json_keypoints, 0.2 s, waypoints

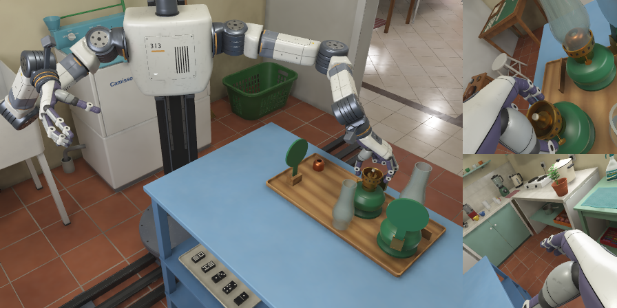R 566 -225 1200, 37 80 -47, 90 -44 -4, 96, tips 15 -12 123, 21 106 124, 4 106 125, -13 107 122, -28 104 102. L 582 557 955, 0 0 -100, -45 -89 0, 64, tips 15 -7 124, 24 -87 125, 6 -87 125, -10 -40 66, -21 -39 59. Base. Camera 1457 0 1729, -80 12 -59, 15 99 0
{"right": {"points": [521.1, -320.6, 1256.2, 513.8, -199.0, 1202.0, 617.8, -250.2, 1197.5], "thumb": [14.9, -12.0, 123.1], "index": [21.1, 105.6, 124.2], "middle": [3.9, 106.3, 125.3], "ring": [-12.6, 106.7, 121.6], "little": [-28.1, 104.4, 102.2]}, "left": {"points": [582.0, 557.6, 1075.3, 563.2, 519.6, 955.3, 600.9, 595.2, 955.2], "thumb": [14.9, -7.1, 124.2], "index": [24.2, -86.7, 125.3], "middle": [6.3, -86.6, 125.3], "ring": [-9.8, -40.2, 66.1], "little": [-21.1, -39.2, 59.2]}, "base": [0.0, 0.0, 0.000]}

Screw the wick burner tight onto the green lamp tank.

{"right": {"points": [521.4, -320.6, 1256.1, 514.1, -199.0, 1201.9, 618.1, -250.2, 1197.4]}, "left": {"points": [581.7, 558.4, 1075.1, 584.3, 516.3, 955.1, 578.9, 600.7, 955.2], "thumb": [14.9, -6.7, 124.2], "index": [24.3, -87.1, 125.3], "middle": [6.3, -87.2, 125.4], "ring": [-9.8, -40.4, 65.8], "little": [-21.7, -39.6, 59.0]}}
